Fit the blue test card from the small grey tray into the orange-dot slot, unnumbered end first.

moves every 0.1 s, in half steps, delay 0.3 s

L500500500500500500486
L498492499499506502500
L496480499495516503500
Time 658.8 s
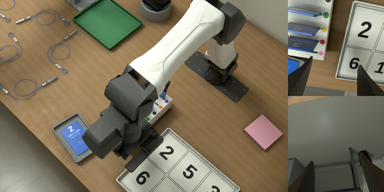C560 R367691398467587462574499432075 L512701337501600502574501433075

L491470498493526505500
L487462500492536507500
L480462502489540507500
L475466503489542507500
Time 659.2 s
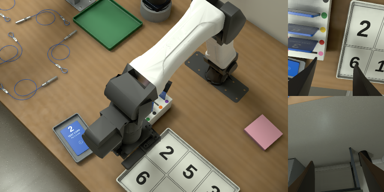C560 R367691398467587462574499432075 L512700337501600502568501427061

L468476505491542505500
L462486503491540505500
L456492504492540504500
L452496505493540505500
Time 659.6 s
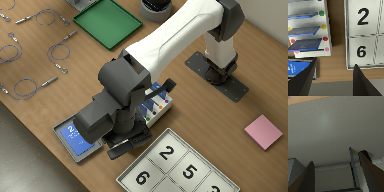C560 R368691398467587462574499432075 L508696338497600498547499412061

L448502507495542503500
L447510509494542501500
L443514511496542499500
L443516511496542499500
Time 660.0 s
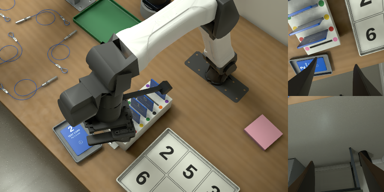C560 R367691398467587462574499432075 L501695339494600495527497404061

L441518509496542499500
L441520509496542499500
L443524511497540498500
L449526513498542496500
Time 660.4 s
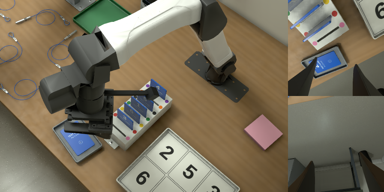C560 R367691398467587462574499432075 L492697342493600495501495400061

L453528514499542494500
L456528514501542493500
L456530514501542493500
L459534513501542493500
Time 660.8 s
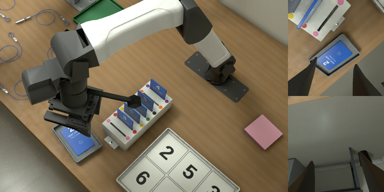C560 R367691398467587462574499432075 L482701345493600497472495404061

L463536511502540494500
L467536509502542494500
L473540509503542492500
L480544509505542491500
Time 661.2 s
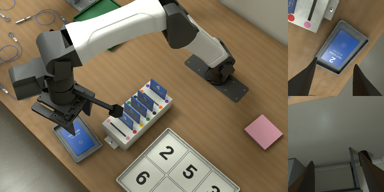C560 R367691398467587462574499432075 L474707347496600499448497415061

L487542507505536494500
L489532507504528495500
L495526506504520495500
hold
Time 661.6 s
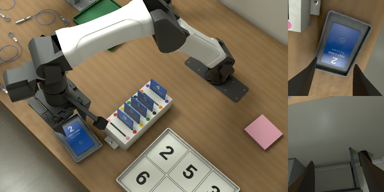C560 R367691398467587462574499432075 L471713347500600501428501430061

hold
hold
L497522513501502496500
L496530517499500494500
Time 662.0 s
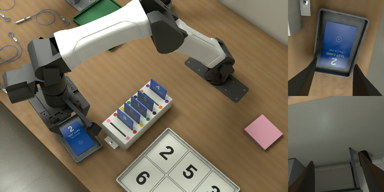C560 R367691398467587462574499432075 L470714347501600501423501436061

L496534517
L498534512498500496500
L501536506
L502542504
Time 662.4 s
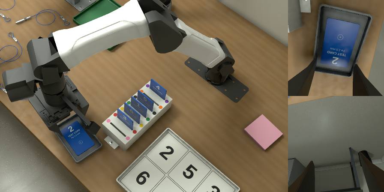C560 R368691398467587462574499432075 L469716349501600501423502436061

L503542502
L503540502
hold
L506524502
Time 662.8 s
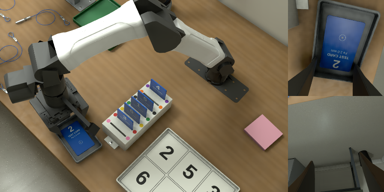C560 R367691398467587462574499432075 L469721350501600500423501436061

L506524502501500496500
L505526504
hold
L506524502501500496497
hold
L505526504501500496497
hold
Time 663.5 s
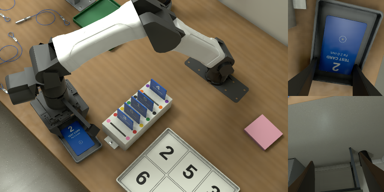C560 R367691398467587462574499432075 L469722350501600500423501436061

L505526504501500496497
hold
hold
hold
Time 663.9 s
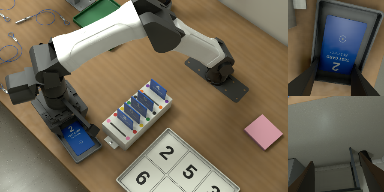C560 R367691398467587462574499432075 L469722350501600500423501436053

L502488501501500498500
L500456500502500501500
L505440504505496507500
L511436509513490513500
L520420523518486519500
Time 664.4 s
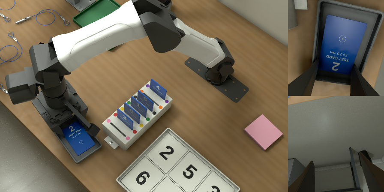C560 R367691398467587462574499432075 L470719350503600501423502436053

L528406538518486522500
L534406557518488525500
L535424569521488525500
L542470566524486524500
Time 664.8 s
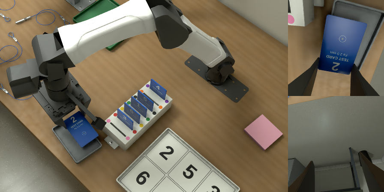C560 R367691398467587462574499432075 L472708354494599510427502432053

L540518555525486523500
L530548539521490519500
L515550520514492514500
L505530507
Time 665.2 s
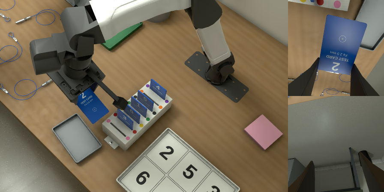C560 R367691398467587462574499432075 L479702366477595523432501426053

L502508501503496505500
hold
hold
L512488494499500502500
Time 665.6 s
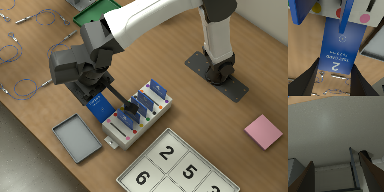C560 R367691398467587462574499432075 L480710368472592528434503425053

L523480487
L522466479494500501500
L517458475490500497500
L521462471488500493496
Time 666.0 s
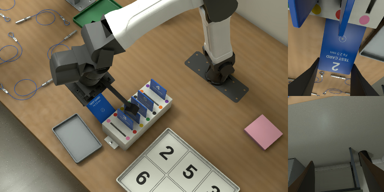C560 R367691398467587462574499432075 L482709367472592528434503425053

L529472464486500492509
L540494463487498487500
L549506465488498486500
L547506466490500490500
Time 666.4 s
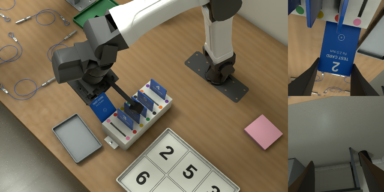C560 R367691398467587462574499432075 L485704364475594524434501425054

L545506469
L531506474497500498500
L519510482497500500500
L513512487
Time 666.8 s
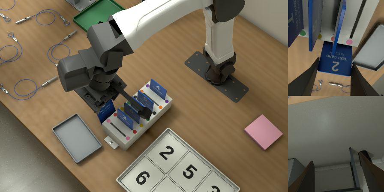C560 R367691398467587462574499432075 L491706358480596520434501425054

hold
L510510490
hold
L509504492497500498492
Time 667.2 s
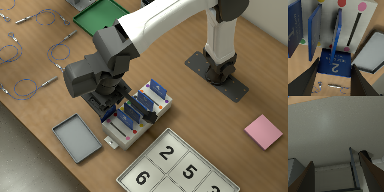C560 R367691398467587462574499432075 L493706357479596519434501425054

L504482498496500502500
L500454503494500508500
L502428504492490514500
L503412505488478518500
L505418507489470520500
L509432507491464518500
